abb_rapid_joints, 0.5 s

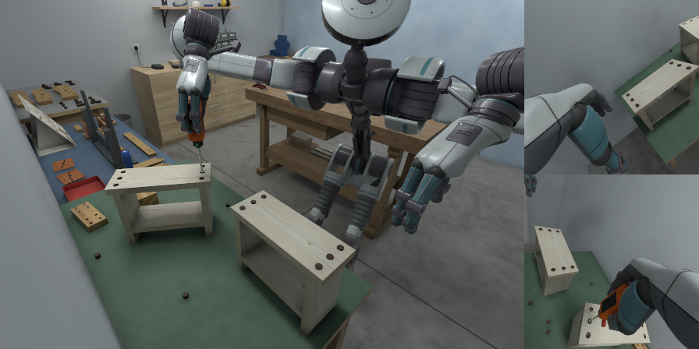R joints 132 67 -78 125 87 -76 32, 618 -220 374, 2 -2 -100, 89 46 1, 36, tips 10 31 152, 30 84 153, 7 91 154. L joints 126 84 -74 131 86 -75 34, 564 340 335, 0 -1 -100, -97 25 0, 100, tips 21 3 153, 30 -118 155, 6 -118 154. Torso joints 420. Base. Camera 1047 360 646, -65 -54 -53, -64 77 0
T_ROB_R: MoveAbsJ [132.0,66.9,-78.1,124.6,87.1,-75.8,32.4], vmax, fine, tool0;
T_ROB_R: g_MoveTo 36.0;
T_ROB_R: Set_thumb [9.6,31.1,151.5];
T_ROB_R: Set_index [29.9,84.1,153.4];
T_ROB_R: Set_middle [7.0,90.9,154.3];
T_ROB_L: MoveAbsJ [125.8,84.4,-74.3,130.7,85.8,-75.4,34.0], vmax, fine, tool0;
T_ROB_L: g_MoveTo 100.4;
T_ROB_L: Set_thumb [21.4,2.5,153.0];
T_ROB_L: Set_index [29.6,-118.2,154.7];
T_ROB_L: Set_middle [5.7,-118.3,154.3];
Set_torso [419.8];
Set_base [0.0,0.0,0.0];

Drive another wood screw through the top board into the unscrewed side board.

T_ROB_R: MoveAbsJ [131.6,67.0,-78.4,124.7,86.7,-75.5,32.8], vmax, fine, tool0;
T_ROB_R: g_MoveTo 20.8;
T_ROB_R: Set_thumb [18.1,52.2,147.4];
T_ROB_R: Set_index [30.1,74.0,151.2];
T_ROB_R: Set_middle [7.1,80.7,151.8];
T_ROB_L: MoveAbsJ [125.8,84.2,-74.3,130.6,85.8,-75.4,34.1], vmax, fine, tool0;
T_ROB_L: g_MoveTo 99.9;
T_ROB_L: Set_thumb [21.2,2.4,153.1];
T_ROB_L: Set_index [29.6,-118.1,154.7];
T_ROB_L: Set_middle [5.7,-118.1,154.3];
Set_base [0.1,0.1,0.0];
